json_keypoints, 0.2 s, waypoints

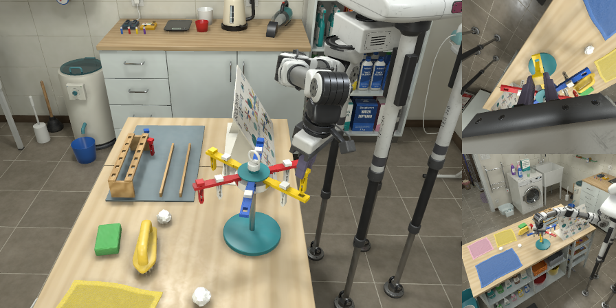R 600 514 1168, 9 -14 -99, 82 57 0, 19. Base. Camera 956 1211 1741, -21 -80 -57, -97 26 -1
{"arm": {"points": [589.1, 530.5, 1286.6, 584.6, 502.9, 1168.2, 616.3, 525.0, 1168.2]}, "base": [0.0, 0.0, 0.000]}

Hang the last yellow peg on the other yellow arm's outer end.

{"arm": {"points": [587.9, 530.7, 1278.4, 592.2, 508.2, 1160.2, 608.5, 519.8, 1160.3]}, "base": [0.0, -0.1, 0.000]}
